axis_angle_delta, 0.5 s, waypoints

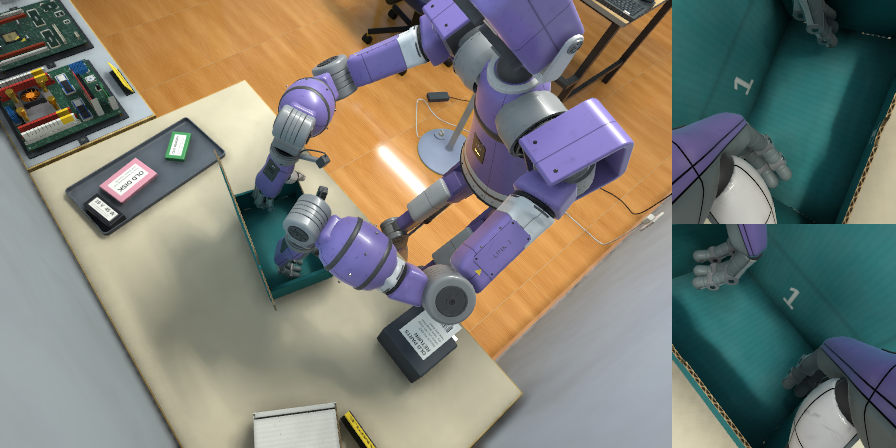R 491 -83 77, -34 -22 -91, 86 31 -40, 88, tips 15 -5 125, 21 98 126, 4 98 125, -9 100 121. L 493 103 62, -46 25 -85, -75 40 52, 61, tips 12 -2 124, 21 -77 125, 4 -79 125, -13 -75 122. Base. Camera 667 467 960, -26 -42 -87, -93 35 10

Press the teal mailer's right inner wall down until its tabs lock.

right position: 0.9 -0.5 -0.1; rotation: -0.39 0.29 -0.87 1.3; gripper: 8.8; thumb: 0.0 0.0 -0.1; index: 0.0 0.0 0.0; middle: 0.0 -0.1 0.1; ring: -0.5 -0.1 0.0
left position: -0.3 0.2 -1.4; rotation: -0.69 -0.69 -0.23 1.9; gripper: 4.6; thumb: 0.3 -1.7 0.0; index: 0.0 0.0 0.0; middle: 0.0 0.0 0.0; ring: 0.0 0.1 0.0
base: 0.0 0.0 0.0
